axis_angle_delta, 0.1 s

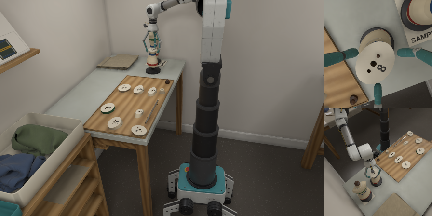R 412 -702 976, 3 2 -100, -89 -46 -3, 81, tips 0 -47 199, 40 23 199, -41 23 200. Base. Camera 60 1122 1652, 14 -83 -55, -99 -14 -3

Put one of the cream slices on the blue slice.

position: 0.0 0.0 1.1; gripper: 8.0; thumb: 0.0 0.0 0.0; index: 0.0 0.0 0.0; middle: 0.0 0.0 0.0
base: 0.0 0.0 0.0
